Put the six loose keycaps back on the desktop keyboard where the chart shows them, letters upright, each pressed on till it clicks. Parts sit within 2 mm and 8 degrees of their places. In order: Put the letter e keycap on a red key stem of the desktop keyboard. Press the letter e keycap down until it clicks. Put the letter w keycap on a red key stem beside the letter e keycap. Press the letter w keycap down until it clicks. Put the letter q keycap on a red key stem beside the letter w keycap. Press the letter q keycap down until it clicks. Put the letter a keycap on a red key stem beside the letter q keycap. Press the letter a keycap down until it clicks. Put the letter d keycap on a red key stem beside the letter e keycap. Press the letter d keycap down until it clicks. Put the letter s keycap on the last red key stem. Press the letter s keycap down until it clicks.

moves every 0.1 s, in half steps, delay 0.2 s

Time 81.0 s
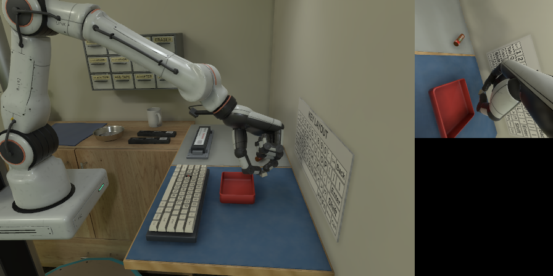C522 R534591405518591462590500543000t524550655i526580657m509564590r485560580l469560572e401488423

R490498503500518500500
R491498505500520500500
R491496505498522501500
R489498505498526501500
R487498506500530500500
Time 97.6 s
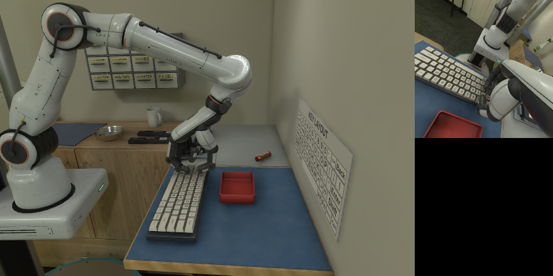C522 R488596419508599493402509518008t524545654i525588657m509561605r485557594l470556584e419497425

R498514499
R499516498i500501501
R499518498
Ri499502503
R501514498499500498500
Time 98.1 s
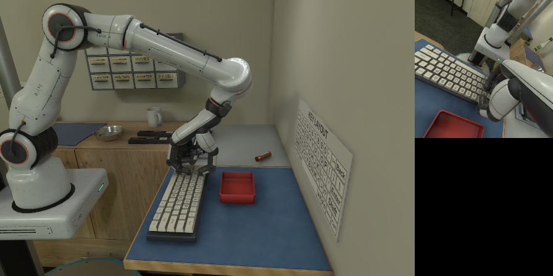C522 R487598419508599493402509518007t524545654i526586654m509561605r485557594l470556584e419497425

Ri499503505
Ri499504505
R502510499t500496500i498509506
R500498500t499491501i497516506
R496480501t499491500i496519505
R478452512502500501500i497518504
R463428522505500503500i499507500
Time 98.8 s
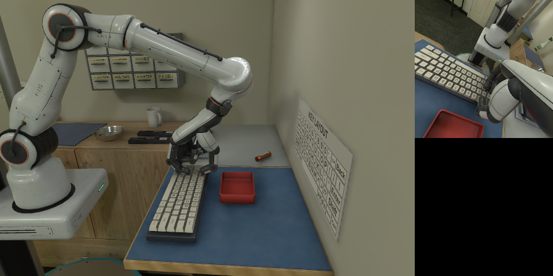C522 R488597419507599493402509518017t524539655i524593657m509562605r485557594l470556584e419497425

R445430533508500508500i501496498
R431442543509500512500i501492497
R429460546507500511500
R433474545504500507500
R449486532i500499500
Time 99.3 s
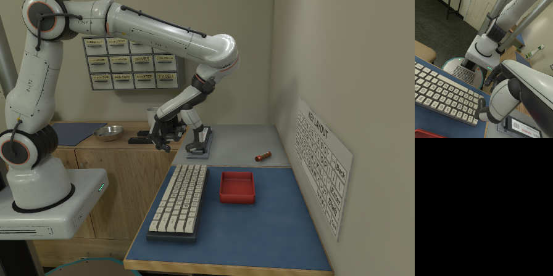C522 R475581427503600499402503517024t523536654i523599657m509562605r485557594l470556584e409491427

R468492519
R486496508
hold
hold
R498500499
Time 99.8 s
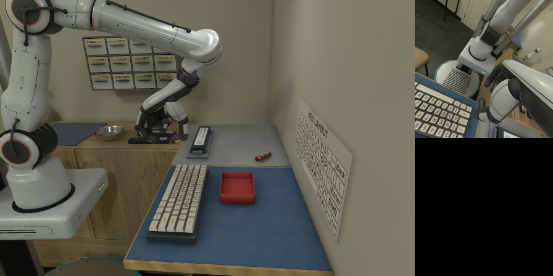C522 R465578434501600500402501517023t523536654i524598657m509562605r485557594l470556584e399488428

hold
hold
hold
hold
hold
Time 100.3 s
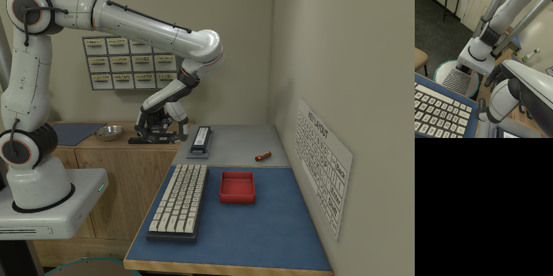C522 R465578434500600500402500517023t523536654i524598657m509562605r485557594l470556584e400488428

hold
hold
hold
hold
hold
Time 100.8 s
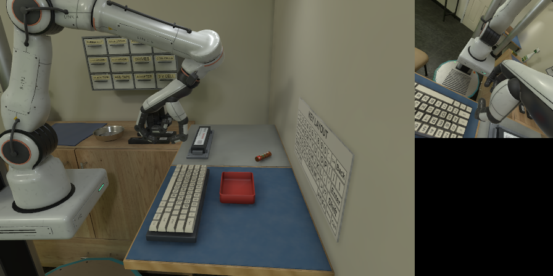C522 R465579434500600500402500518023t523536654i524598657m509562605r485557594l470556584e400488428

done
